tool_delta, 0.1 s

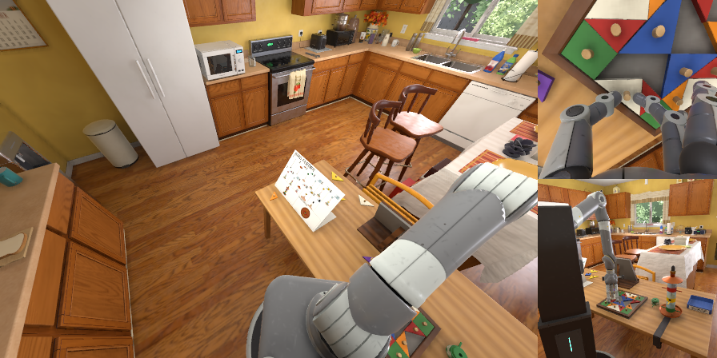R 483 957 158, -2 100 -6, -28 -6 -96, 18, tips 0 -22 176, 30 111 168, 0 20 178, -30 102 173. Base. Camera 1002, 0 75 66, 100 0 0

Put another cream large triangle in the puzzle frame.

R500500500500500500504t500496500i500509493m500501500r500516490 B500500500
